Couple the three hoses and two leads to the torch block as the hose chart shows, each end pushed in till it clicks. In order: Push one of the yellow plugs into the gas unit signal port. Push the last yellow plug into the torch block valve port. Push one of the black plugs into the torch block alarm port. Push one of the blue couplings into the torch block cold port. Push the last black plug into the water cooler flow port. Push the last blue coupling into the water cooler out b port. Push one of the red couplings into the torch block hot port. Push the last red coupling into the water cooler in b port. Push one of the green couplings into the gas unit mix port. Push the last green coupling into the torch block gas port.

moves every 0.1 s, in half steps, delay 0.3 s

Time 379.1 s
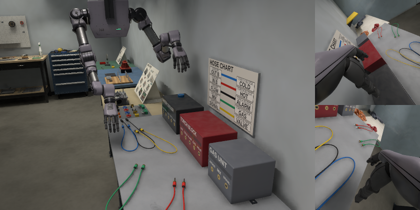C519 R433655606499600500524500403096t515488623i526605624m505606625r484606622l460602603e384567688 L531584664500600500476500597096t515512623i526395624m505394625r484394622l460398603e511575758

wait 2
Rr501490501l500498501
Rr504458494l505476507
Rr505437467l511447495
Rr503451447l512441467
Rr501480456l507465454
Rr500498479l501492468
Rr500501493l499502486
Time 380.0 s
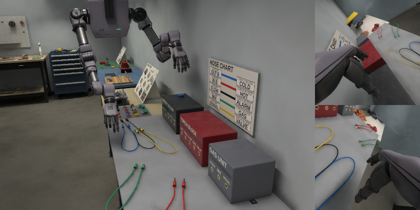C519 R433655606499600500524500403096t515488623i526605624m505606625r489548600l470558605e384567688 L531584664500600500476500597096t515512623i526395624m505394625r484394622l460398603e511575758

Rl500501494
Rt500504501i500497501m500496500 L496496498496500500500t500497501i500503501m500504500r500504500l501503501
Rt500507501i499493501m500493500 L490490495492500503500t500493501i499507501m500507500r501507500l501505503
Rt500509501i499490501m500490500 L479482489484500503500t500490501i499510501m500510500r501510500l501507503
Rt500510500i499490500m500490500 L469472482474500504500t500490500i499510500m500510500r501510500l501505503
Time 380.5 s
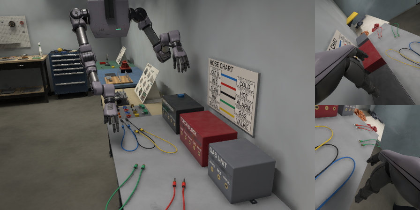C519 R433655606499600500524500403096t515488623i526605624m505606625r489540566l473538561e384567688 L531584664500600500476500597096t515512623i526395624m505394625r484394622l460398603e511575758

Rt500510500i499491500m500490500 L459464481468498506500t500490500i499509500m500510500r501510500l501505502
Rt500510500i499491500m500489500 L455458483465498510500t500490500i499509500m500511500r501510500l501506502
Rt500510500i499490500m500489500 L455452485463500510500t500489500i499510500m500511500r501510500l502508502
Rt500511500i499490500m500489500 L455448489463502510500t500489500i499510500m500511500r501510500l502509501
Rt500511500i499490500m500490500 L455448493465502510500t500489500i499510500m500510500r501511500l502510501
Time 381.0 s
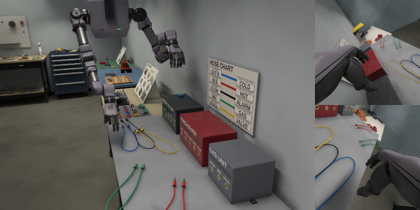C519 R433655606499600500524500403072t515503624i524590626m505591625r489540566l473538560e384567687 L523577660496598480474519595072t515497624i524410626m505409625r485410622l462407608e508577761

Rt500510500i499490500m500490500 L456442497463502512500t500495500i500502500m500501500r501506500l502508500
Rt500510500i499490500m500489500 L458442501465502512500t501482497i499509498m500505499r500504500l501507500
Rt500509500m500495500 L458440505467502512500t500501500i500503500m500503500l500501500
Rt500504500i499494500m500495500 L466452504473502512500t500502500i500501500m500501500l500502500
Rt500503500m500496500 L478466505481502509500t499506501m500500501
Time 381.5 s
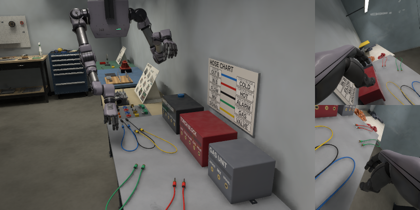C519 R433655606499600500524500403039t515519624i523573626m505573625r489540566l473538560e384567687 L511562657487585449472546584045t515482624i523423626m505422625r487424622l465422609e504579768

Rt500501500m500499500 L488480503488500505500
Rt500508498i500495498m500496498r500500499l500500499 Lm500501500
Rt500501500i500500499m500499500r500499500l500499500
Rt500502500i500499500m500499500r500499500
Rt500505499i500498500m500498500r500500498l500500498
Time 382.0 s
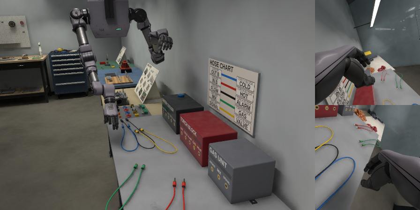C519 R433655606499600500524500403025t515526624i522566626m505566625r489540566l473538560e384567687 L505552657480573435469558575041t515481624i523425625m505425626r487425622l466425609e500580772

Rt500499500i500501500m500501500r500501500l500501500
R496500496498502498500
R489500491494506496500l500500501
R481502483490510495500
R474500478486512493500
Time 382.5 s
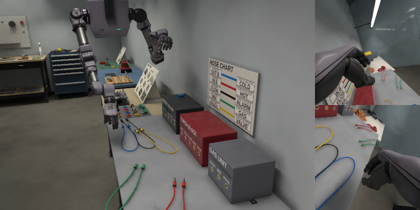C519 R433655606499600500524500403019t515530624i522564625m505565625r489540565l473538559e384567688 L505552657480573435469558575041t515481624i523425625m505426625r487425622l466425609e499581772

R466498472481516491500
R460496469477518487500
R458494469475518484500
R454488467470516478500
R450484471468514474500
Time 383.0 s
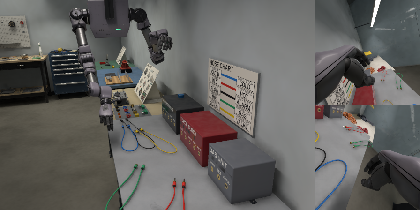C519 R427655601505599487513487402023t515528624i522565625m505566625r489540566l473538559e381569689 L505552657480573435469558575041t515481624i523425625m505426625r487425622l466425609e499581772

R450480475468510472500
R451474481468506468500
R451472491472500466500
R446470498477498461500
R434466498481498459500e444520530
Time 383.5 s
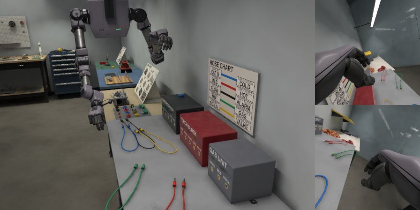C519 R415651592523589460495460408023t515528624i522565625m505566625r489540566l473538559e373574694 L505552657480573435469558575041t515481624i523425625m505426625r487425622l466425609e499581772

R424462499487498457500e442516530
R418460505493496456500
R418458509499492456500
R427458517501486460500
R439442520502476466500
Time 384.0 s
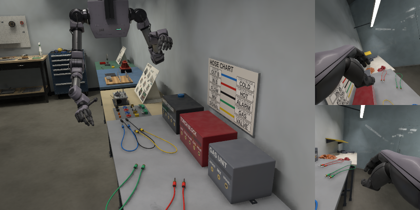C519 R400642591551568447480450416023t515528624i522565625m505566625r489540566l473538559e360579701 L505552657480573435469558575041t515481624i523425625m505426625r487425622l466425609e499581772

R466410524495460480500
R496384528488442501500
R509386542487434519500
R501410550494440532500
R490426557503448540500
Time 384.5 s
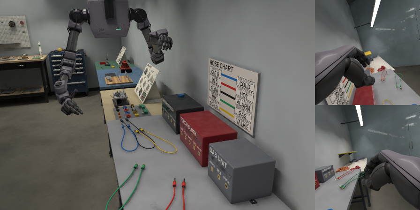C519 R387624597578551463489453413023t515528624i522565625m505566625r489540566l473538559e343580708 L505552657480573435469558575041t515481624i523425625m505426625r487425622l466425609e499581772

R473440554509460546500
R461452549511472549500
R453456543511482551500
R450460535511492547500
R450460529509500544500
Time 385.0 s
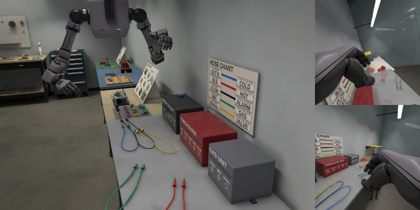C519 R383604611566575498543460419023t515528624i522565625m505566625r489540566l473538559e330577711 L505552657480573435469558575041t515481624i523425625m505426625r487425622l466425609e499581772

R449460523507506540500
R453464519506510534500
R461468517504510528500
R469472514501510522500
R477478510501508518500
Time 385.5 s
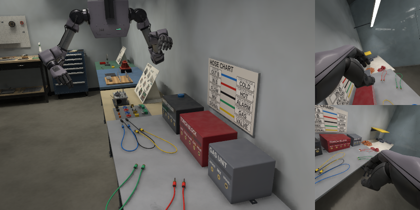C519 R369594620531595507555488418023t515528624i522565625m505566625r489540566l473538559e321573712 L505552657480573435469558575041t515481624i523425625m505426625r487425622l466425609e499581772

R486486505501504510500
R494492500500502504500
hold
hold
hold
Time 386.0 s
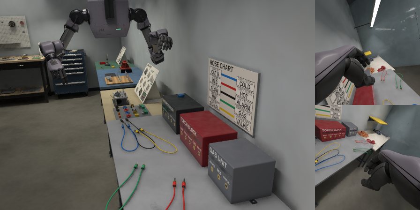C519 R362589623517598506550497414023t515528624i522565625m505566625r489540566l473538559e317571713 L505552657480573435469558575041t515481624i523425625m505426625r487425622l466425609e499581772

B501497500
B504489500
B508478500
B511466500
B514456500
R498500500 B517447500
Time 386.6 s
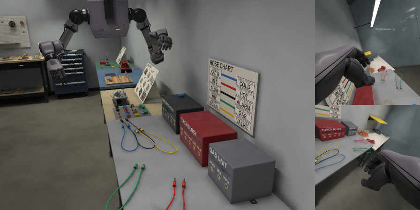C519 R360589622517598507550497413023t515528624i522565625m505566625r489540566l473538559e316571711 L503552657480573435469558575041t515481624i523425625m505426625r487425622l466425609e498581771

B520441500
B522436500
B522435500
B522435500
B521438500
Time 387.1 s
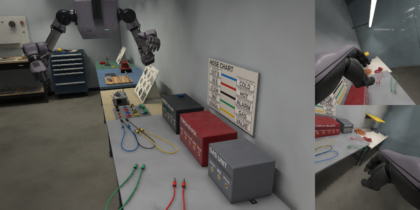C519 R339589609516598507550497413023t515528624i522565625m505566625r489540566l473538559e295572698 L482552643480573435469558575041t515481624i523425625m505426625r487425622l466425609e477581758

B520442500
B518447500
B515455500
B511465501
B507477500
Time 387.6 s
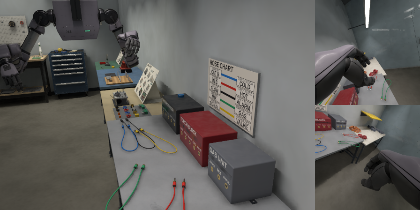C519 R310589590516598506550497414023t515528624i522565625m505566625r489540566l473538559e266571679 L453552624480573435469558575041t515481624i523425625m505426625r487425622l466425609e448581739

B504488500
B502496502
B501499506
B500498512
B501495518
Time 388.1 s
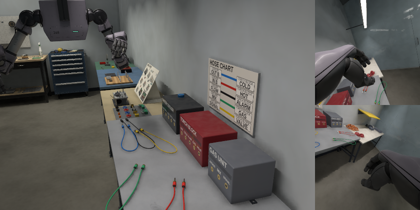C519 R295589581516598507550497414023t515528624i522565625m505566625r489540566l473538559e251571670 L438552615480573435469558575041t515481624i523425625m505426625r487425622l466425609e433581730

B501493526
B502491532
B502490537
B503488543
B503487548
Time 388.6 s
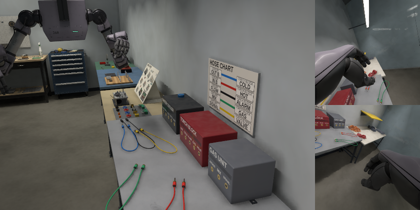C519 R301589577516598507555497416023t515528624i522565625m505566625r489540566l473538559e252572665 L442552619484573434465558573041t515481624i523425625m505426625r487425622l466425609e431581733

B504485554
B504484559
B504483564
B504483568
B505482571
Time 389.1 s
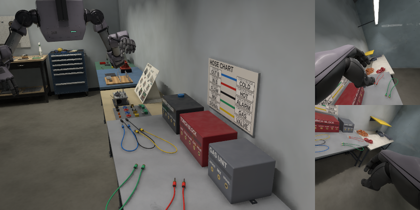C519 R319589569515598510567498426023t515528624i522565625m505566625r489540566l473538559e257572647 L451552633494573432454558567041t515481624i523425625m505426625r487425622l466425609e422581744

B505480575
B505479578
B506479581
B506479583
B506478587
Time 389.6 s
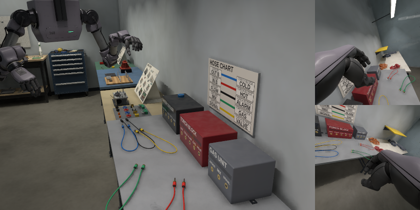C519 R349589562512598513584498445023t515528624i522565625m505566625r489540566l473538559e269572622 L461552657511573433439558553041t515481624i523425625m505426625r487425622l466425609e405581757

B506477586
B506477588
B506477589
L500500500 B506477591
B506477587
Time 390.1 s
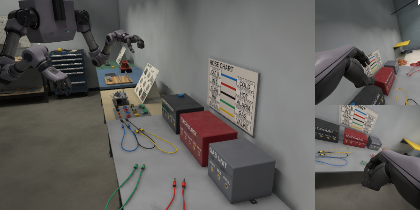C519 R390589565506598516597498476023t515528624i522565625m505566625r489540566l473538559e298572593 L464552691533573441424558530041t515481624i523425625m505426625r487425622l466425609e376581768

B507477588
B507477587
B506478586
B505478585
B505479580
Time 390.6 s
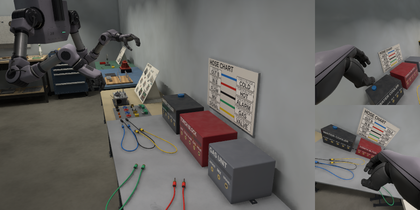C519 R423589578501598517600498505023t515528624i522565625m505566625r489540566l473538559e323572580 L457552720549573452419558507041t515481624i523425625m505426625r487425622l466425609e353581769

B506479578
B505480574
B505482571
B504483566
B504484561
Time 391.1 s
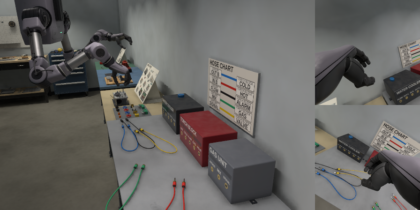C519 R451589600496598517594498534023t515528624i522565625m505566625r489540566l473538559e355572573 L442552747561573469421558483041t515481624i523425625m505426625r487425622l466425609e329581762

B504485556
B503487551
B503488546
B502489541
B502491534
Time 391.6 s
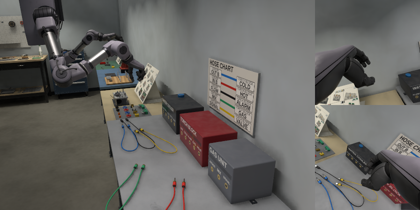C519 R468589623492598516583498555023t515528624i522565625m505566625r489540566l473538559e382572574 L425552764566573484427558465041t515481624i523425625m505426625r487425622l466425609e311581752

B502493529
B501494522
B501496516
B500497510
hold
